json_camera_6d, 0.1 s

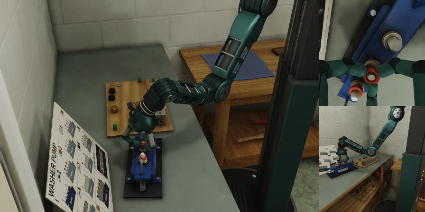R -56 142 1252, -2 82 57, 100 0 3, 19, tips 0 -19 132, 15 9 130, -15 9 130. Base. Camera 934, -2 -82 -57
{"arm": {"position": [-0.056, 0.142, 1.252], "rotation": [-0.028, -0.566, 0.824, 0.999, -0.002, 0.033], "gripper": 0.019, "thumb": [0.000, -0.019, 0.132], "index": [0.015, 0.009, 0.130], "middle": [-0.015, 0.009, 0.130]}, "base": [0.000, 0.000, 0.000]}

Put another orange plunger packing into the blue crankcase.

{"arm": {"position": [-0.056, 0.158, 1.265], "rotation": [-0.028, -0.578, 0.816, 1.000, -0.023, 0.018], "gripper": 0.004, "thumb": [0.000, -0.005, 0.125], "index": [-0.005, -0.003, 0.117], "middle": [0.005, -0.003, 0.117]}, "base": [0.000, 0.000, 0.000]}
